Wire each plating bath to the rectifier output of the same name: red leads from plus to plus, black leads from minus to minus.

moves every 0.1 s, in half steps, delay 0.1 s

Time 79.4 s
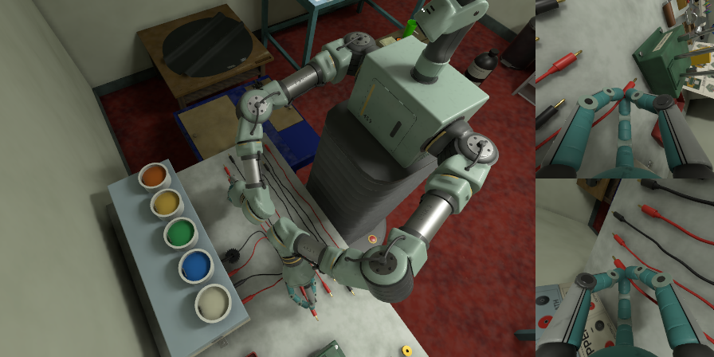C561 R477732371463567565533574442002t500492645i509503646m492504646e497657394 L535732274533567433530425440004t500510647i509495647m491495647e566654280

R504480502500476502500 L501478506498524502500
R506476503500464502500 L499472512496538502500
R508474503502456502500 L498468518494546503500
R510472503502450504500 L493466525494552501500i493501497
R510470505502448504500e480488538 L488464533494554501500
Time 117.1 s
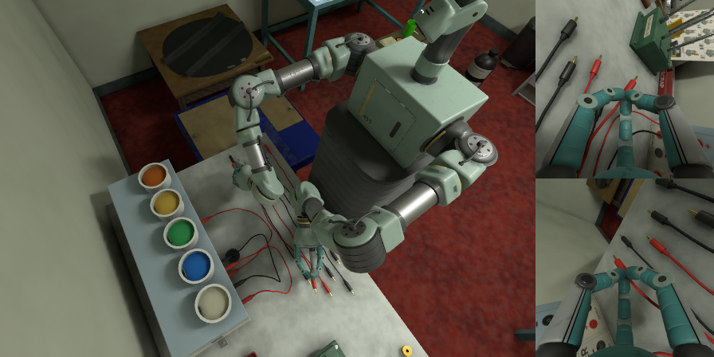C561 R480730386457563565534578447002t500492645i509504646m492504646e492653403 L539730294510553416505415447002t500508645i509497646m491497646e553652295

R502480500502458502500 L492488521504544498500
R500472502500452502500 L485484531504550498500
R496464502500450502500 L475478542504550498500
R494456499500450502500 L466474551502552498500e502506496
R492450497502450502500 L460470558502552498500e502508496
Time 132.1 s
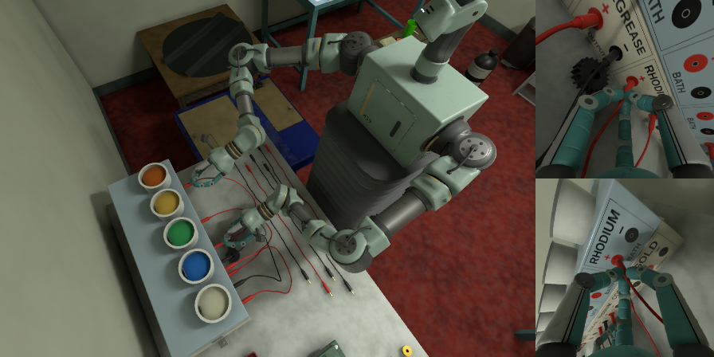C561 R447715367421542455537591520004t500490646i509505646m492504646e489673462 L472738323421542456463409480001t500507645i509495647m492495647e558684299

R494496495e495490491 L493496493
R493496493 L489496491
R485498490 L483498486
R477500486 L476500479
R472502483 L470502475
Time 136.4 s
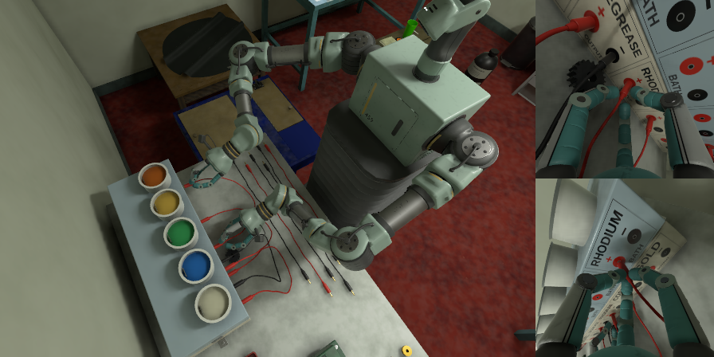C561 R445715366423544454538590521005t500494644i510510646m492509646e488671460 L471737323421542456463409480020t500518647i515491647m484490647e557682299

R507494507
R507492507 L502496498
Rt500504498i491493495m509493495
Rt500505497i489493494m510493494
Rt500507496i488493493m511492493
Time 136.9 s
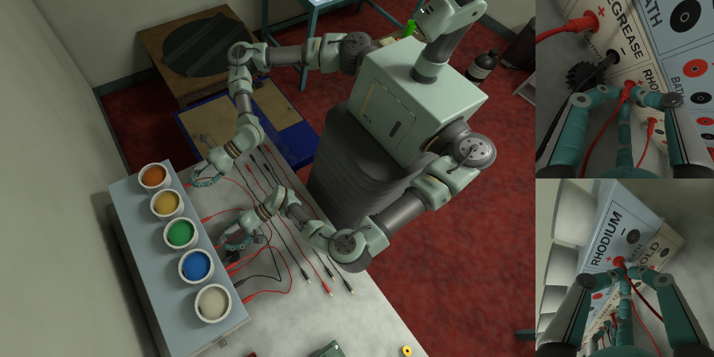C561 R446715367422543455537590521004t500491646i510507647m492506647e488671462 L470737322421542455463409480020t500518647i515491647m484490647e557682299

hold
hold
R500498498
R496498496
R493498493
R489498493
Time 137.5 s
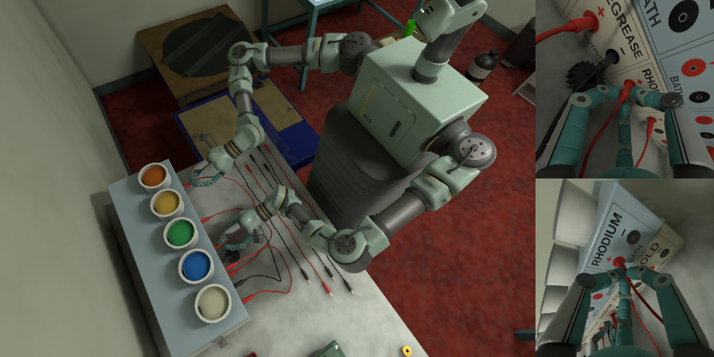C561 R446715367422542455537591521004t500492645i510506647m492505647e488671462 L470737322421542456463409480020t500518647i515491647m484490647e557682299

R483498490
R479498488
R473498485
R471496485
R471496485t500502499i492494496m507494496
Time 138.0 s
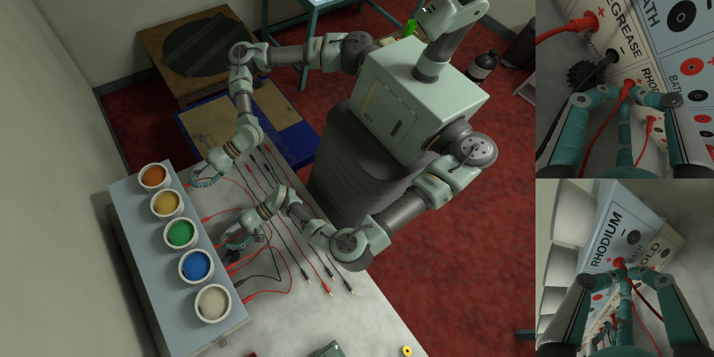C561 R445715367422543454538590521004t500493644i510508646m492507646e488671461 L471737323421542456463409480020t500518647i515491647m484490647e557682299

hold
R473498485
hold
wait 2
R490500495
R502500500i494495498m506495498
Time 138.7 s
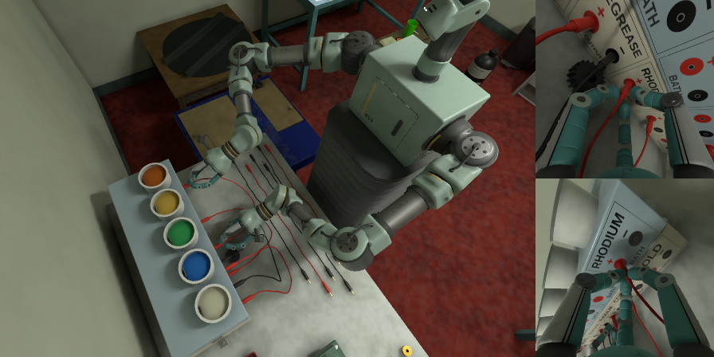C561 R444715366422543455538590521004t500493644i510508646m492507646e488671460 L471737323421542456463409480020t500518647i515491647m484490647e557682299

R508500503t500501500i498498499m502498499
R512498503t500499500i500501500m500501500
R512494503t500498500i502502500m498502500
R512492503t500497500i503502500m497502500
R512492503t500496500i503503500m496503500
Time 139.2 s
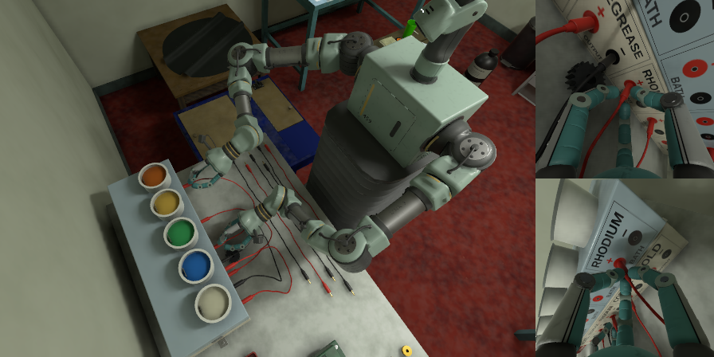C561 R445715366422542455537591521007t500491645i511508647m490507646e488672461 L470737322421542455463409480020t500518647i515491647m484490647e557682299

Rt500494501i503501500m496502500
Rt500495501i502500500m496501500
Rt500496501m497500500
Ri501499500
hold
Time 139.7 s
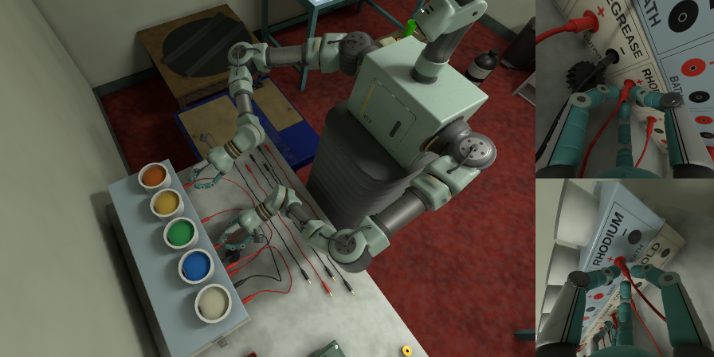C561 R446714367421542455537591520019t500483646i515510647m485510646e488672462 L470737322421542456463409480020t500518647i515491647m484490647e557682299

R506494501t500499500 L506494503
R519484508 L523480512
R536472518e501488514 L546462523
R555460530e503486524 L571442536
R567452535e503480528 L586428545502496498500
R565454533e503482528 L584428543509488491500
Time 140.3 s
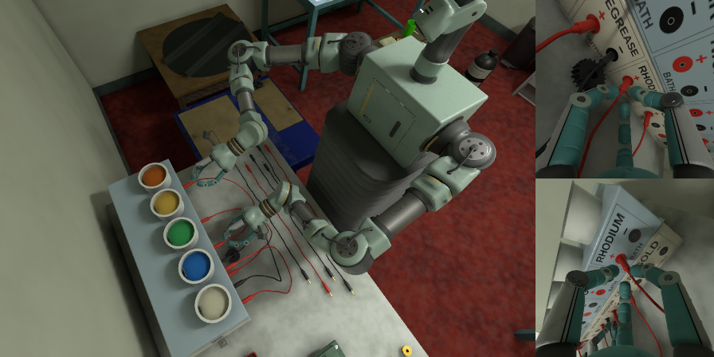C561 R449712369421542455537591520020t500482646i515509647m485510646e489670464 L475733325421542456463409479020t500518647i515491647m484490647e559682297

R553458530e504486523 L570436540516478482500
R540472522 L553448528521470476500
R528482517 L542460521525466472500
R522490516 L535468512525464472500
R520494516 L532476503527462473500e485506529
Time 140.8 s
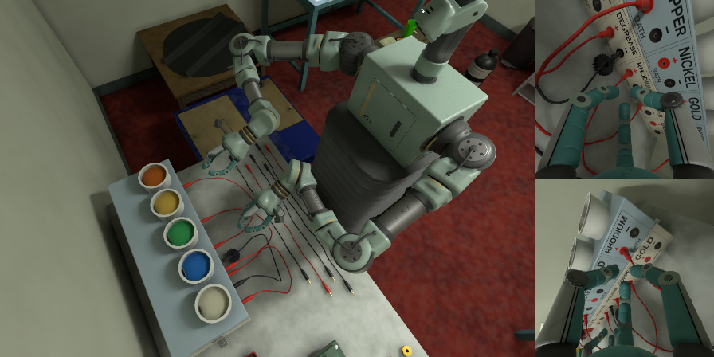C561 R459705375421542455537591520020t500482646i515509647m484510646e489668468 L488723332432554451458416466020t500518647i515491647m484490647e560686299

R520498518500508498500 L533480493527462475500e480482516
R520502520498518496500 L534482485529462477500e476450499
R518506522499532492500 L537484476528460479500e478426482
R518510522497542490500 L540486468528460481500e483412470
R516512524497548490500 L544490460528458483500e492410463
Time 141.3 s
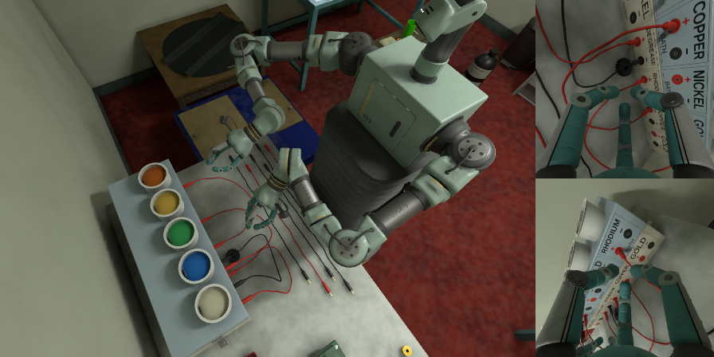C561 R462705379419543460540590518020t500482646i515509647m484510646e490670469 L494720331454572449457431442020t500518647i515491647m484490647e556682301

R515516526497550490500 L547492455526458485500e500420462
R513518528497552488500 L547494451524456486500e511432457
R511520527497552488500 L548496447521456488500e519452458
R511522529497552488500 L548498443517458492500
R511524527497552488500e506540442 L549502439515458494500
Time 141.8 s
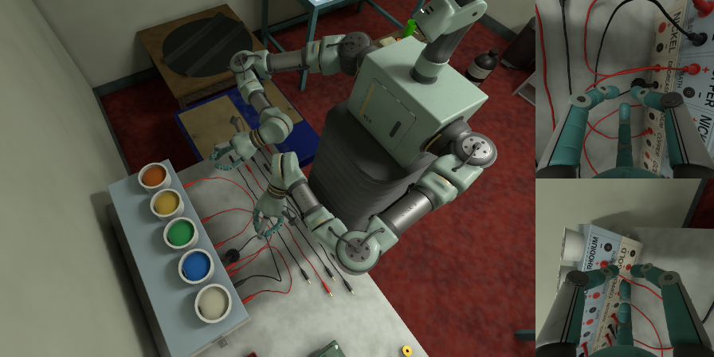C561 R464709384415550485550587501020t500482646i515509647m484510646e490679458 L502719323475584452469446422020t500518647i515491647m484490647e556667293

R512526523497552488500e482478438 L549504437510458497500
R508526523497552490500e465420432 L549504437508458499500
R505524525497552490500e459386429 L547504437502460498500
R505524529497554490500e467390430 L547506439500460498500
R505524531497554488500e479408433 L545508440496460500500
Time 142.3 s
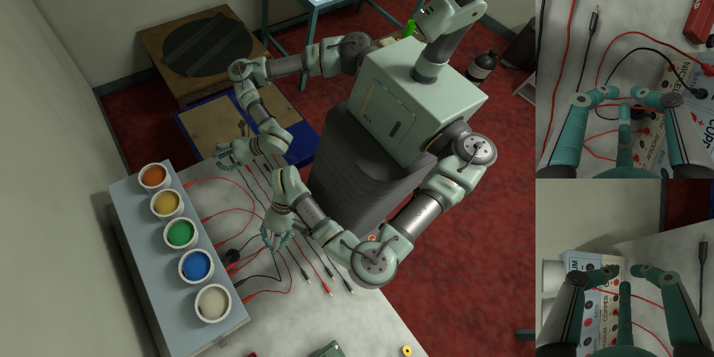C561 R465715389418556512554582483020t500482646i515509647m484510646e487675447 L511721312490588453491453412020t500518647i515491647m484490647e562662285

R505524531497554488500e486424440 L542508444492458499500
R503522526497554488500e492438445 L538508448488460499500
R504520523495554487500e495448453 L533508451484460496500
R502520518496554485500e499458454 L531510455480460496500
R502518516496552485500e500464460 L526510461479460494500
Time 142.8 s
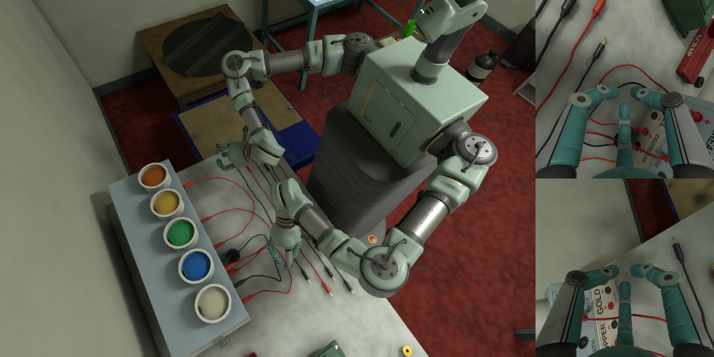C561 R465720396431562537551578463020t500482646i515509647m484510646e484659436 L519722301504586448513448415020t500518647i515491647m484490647e565658282

R501516512496552485500 L521510468477460492500
R499516510495552487500 L517512474477460490500
R497516512497552488500 L514514477477460486500
R493516511497550488500 L510516481477460486500
R495512512497536492500 L507512487483470488500
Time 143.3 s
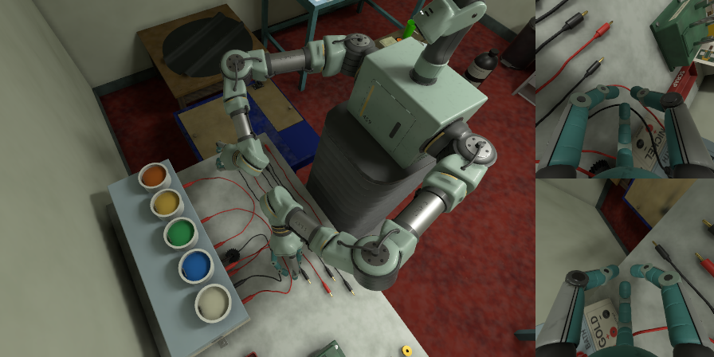C561 R465724398453569555542573445020t500482646i515509647m484510646e484654429 L523725294523577440530436429020t500518647i515491647m484490647e560654286

R497508506499522494500 L505506492489482493500
hold
hold
R504496500
hold
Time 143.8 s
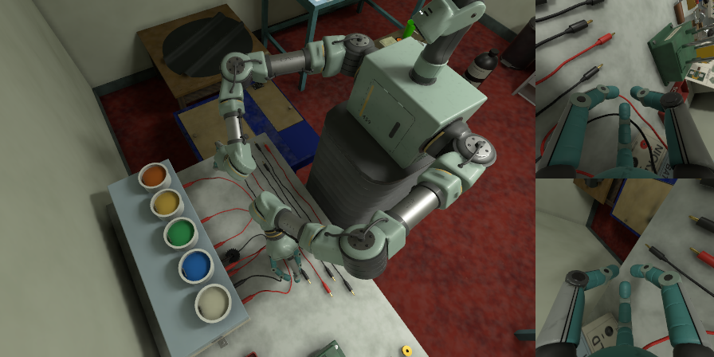C561 R465726400465571561535571439020t500482646i515509647m484510646e485654428 L524727292535571438535429438020t500518647i515491647m484490647e555654292

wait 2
L504498502
R502496502 L506496505
hold
L506494503
R502498502
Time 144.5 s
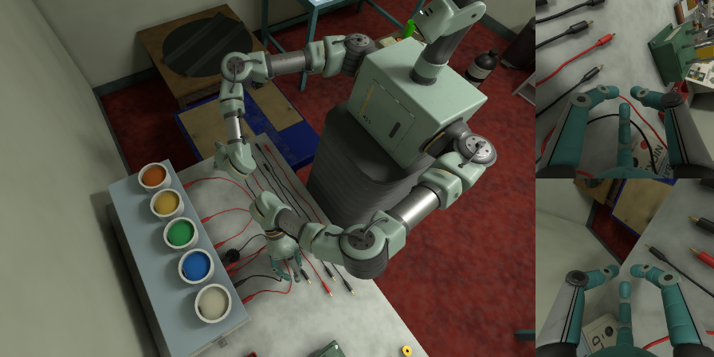C561 R465726400465571561535571439020t500482646i515509647m484510646e485654428 L525727293535571438535429438020t500518647i515491647m484490647e555654292

hold
hold
hold
R524510505504500502500t500502500i499499500m502498500 L520508518496500498500t500498500i498501500m502502500
R545526509506500505500t500502499i496498498m503498498 L537522534492500497500t500497499i495503498m505503498
R561550511511500507500t500501500i499499500m501499500 L547540547488498495500t500499500i499501500m501501500
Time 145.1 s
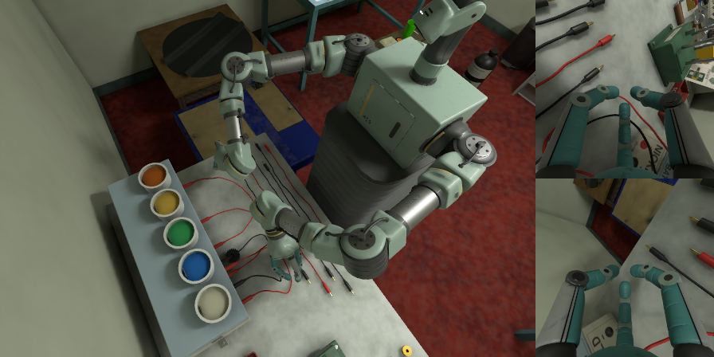C561 R465727400465571562535571439019t500483646i515509647m485509646e485654428 L525726293535570438535429439019t500517647i515491647m484491647e555653292

R561566512513500509500t500502500i497498499m502498499e512548459 L547552545487498493500m501500500e478540536
R547570509513500509500t500503499i496498498m504498499e514560459 L536556536487498493500
R532566505t500501500i499500500m501500500 L524552523
R516552502506500505500t500499501i502501501m499501501 L513544511494498497500
R508538501t500498501 L508534505
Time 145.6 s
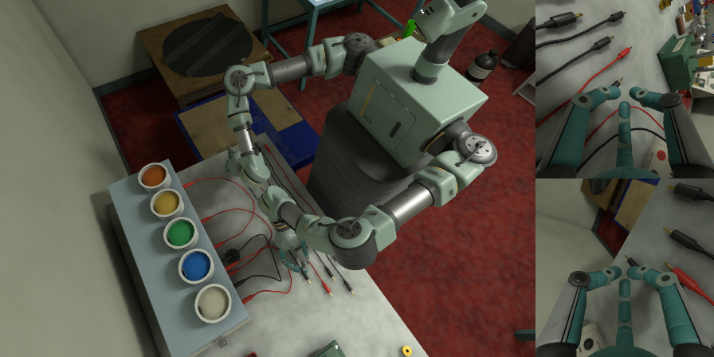C561 R474737402462564566532577444011t500486645i511506645m489507645e486661421 L532735300538564434532423444016t500516647i514492647m486492647e552659298

R502524500i502501501m498501501 L504528502
R498512498 L502524500
R496504496500500500500 L502524500
R494502495 L502522500
R496504498 L502518500
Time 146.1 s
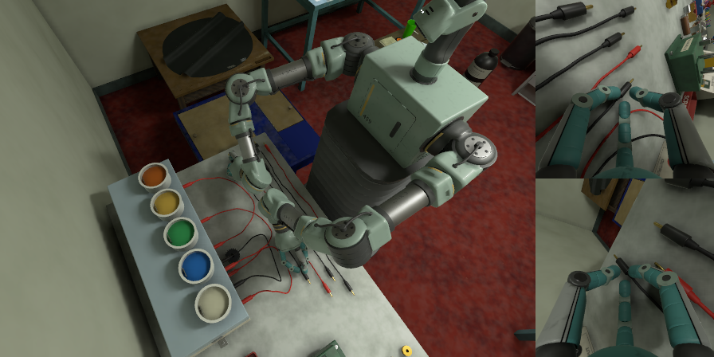C561 R474743402461563567531578445015t500484646i513507646m486508646e487666420 L533741301539563433532422446016t500516647i514492647m487492647e551664299

R498506498 L502514500
Ri501502501
Li500498500m499499500
Ri500504501m498503502 Lm499497501
R500504502i500505501 Li500496501
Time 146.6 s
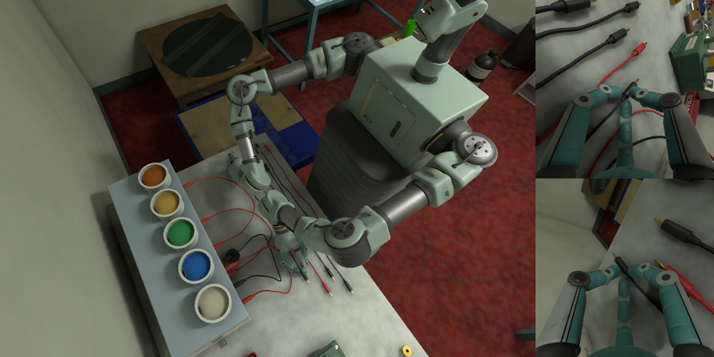C561 R474744402461563567531578445014t500484646i514505646m487506645e488667420 L533744301539563433532423445014t500516647i514495646m487495646e551666300

Rt500504500i496502501m501501502 Lt500496500i497498501m503499501
Ri495501501m503500501 L504502498t500495500i496499501m504499501
Rt500505500i495501500m504500501 Lt500495500i496500501m504500501
Rt500501499m502501499 Lt500498499i497499499m503499499
Rt500504498i494500497m506499497 Lt500495498i494501497m506501497
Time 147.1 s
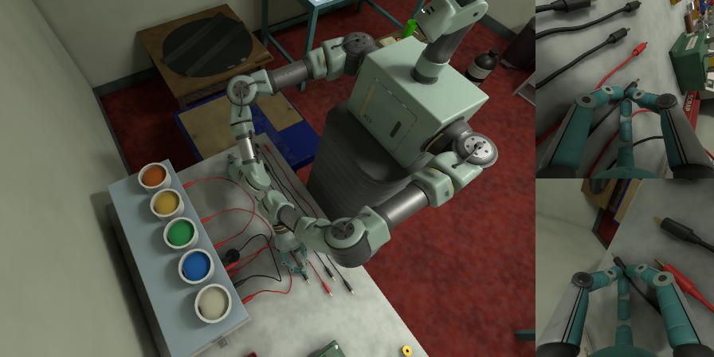C561 R474744401461563567531578445007t500488646i511503646m490503646e488667420 L533744301539563433532423445007t500512647i511496646m489496646e551667300

Rt500504498i494500497 Li494501497m506501497
R502498502i494500498
R504496502 L502496500
R502492502 L502492500
R502488502 L502488500
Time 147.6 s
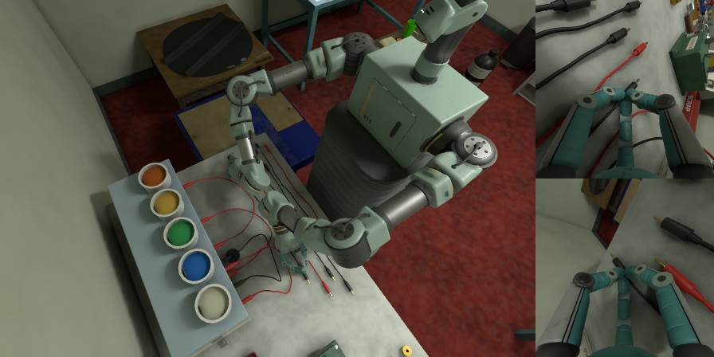C561 R473744402461563567531578445003t500490645i509503645m491503645e488667420 L533744301539563433532422445003t500510646i509497645m491497645e552667300

R502482500 L502482500
R504470498498500500500 L502470502
R504456496496500498500 L502458504502500502500
R507438495494500497500 L499440508506500503500
R507428493492500495500 L497430508510500505500
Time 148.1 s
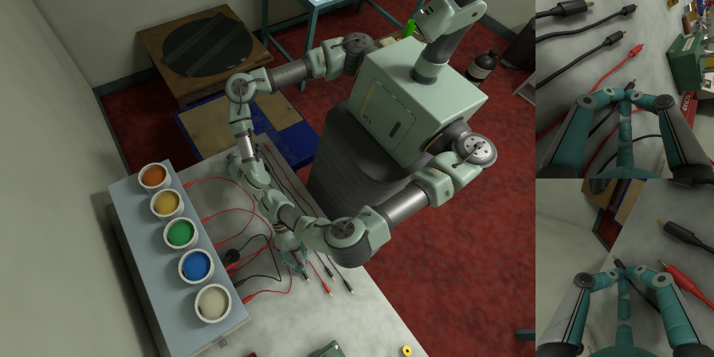C561 R474741401461564567531577444002t500491645i509503646m491503645e487664420 L533741301539563433532423445003t500508645i509496645m491496645e551663300

R507440493 L499440508
hold
R504482498
hold
hold
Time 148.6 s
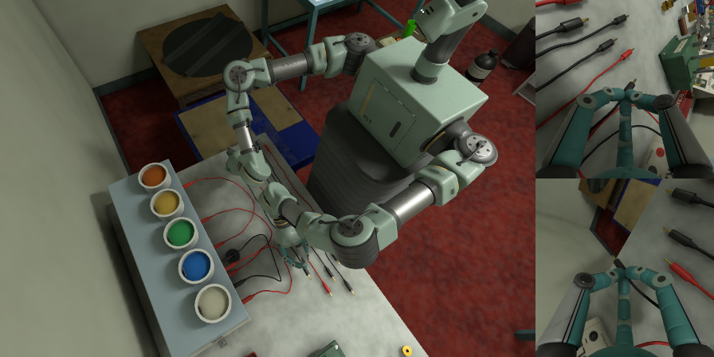C561 R474732400463567565533575442002t500491645i509503646m491503645e486656421 L533732302538567436534426442003t500508645i509496645m491496645e552655297

hold
R504488500500490502500e499504510 L502478500e503494494
R506480499500478502500 L502460500
R509472495500464502500 L500442500
R509470489500454504500 L498432500
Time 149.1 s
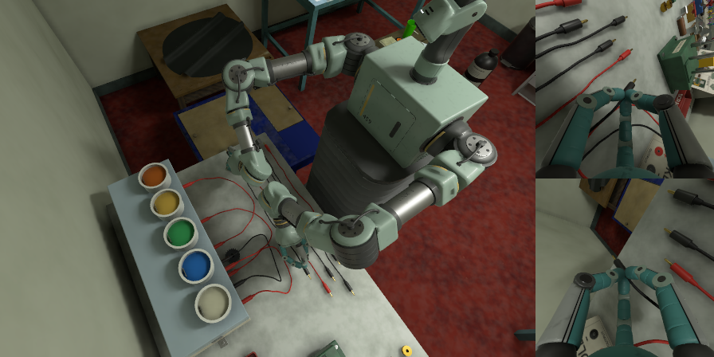C561 R474731400461567563535575443002t500491645i509503646m491503645e486655422 L532730302538567436534426442003t500508645i509496645m491496645e552653297

R512470481500448504500 L496426498500506500500
R513468473502446504500 L494424495498514500500
R516468467502448504500 L490424499496528502500
R516466463502448504500 L486424503496540502500
R516464459502450504500 L481426512494548501500
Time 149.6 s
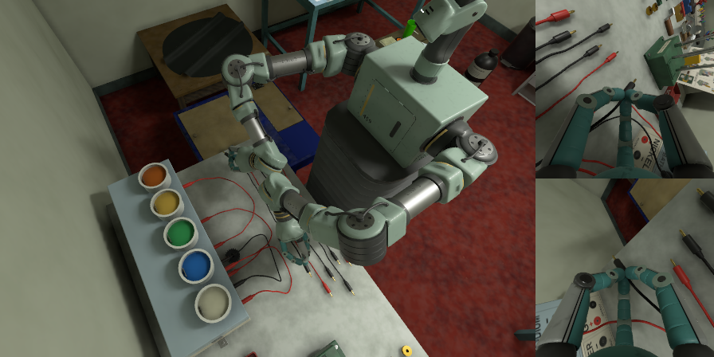C561 R475726397442566548549576456002t500491645i509503646m491503645e485653424 L531717302534567434530425441003t500508645i509496645m491496645e552642296

R517464458502450504500e500490496 L476428520494552501500
R517462454502450504500e500490498 L469430527494554501500e501452514
R517464452502450504500 L465432530494554501500e501460512
R515466451502450504500 L458436536494554503500
R513468451502450504500e497508514 L456440540494554503500e499472514
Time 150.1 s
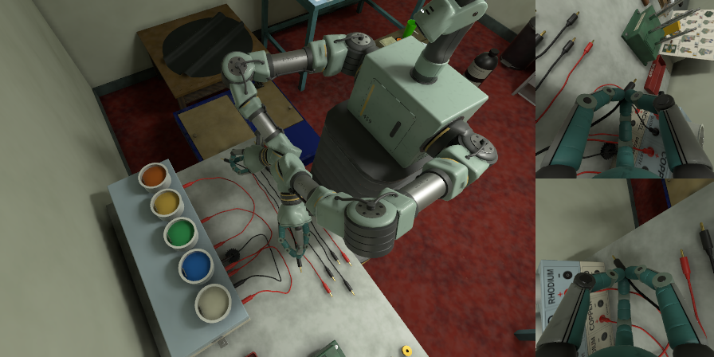C561 R478720388428564527558577475002t500491645i509503646m491503645e485650423 L525704305510564424511424437003t500508645i509496645m491496645e553632298

R511472453502450504500e496510520 L453446543494554503500e496476518
R511474453500448502500e497518528 L451450545494554501500
R507478454500448504500e494534542 L451458545494554501500e497496506
R504484458500450504500e494548554 L449464545494556501500e498506502
R500488462502450504500 L449472543494556503500e499518494
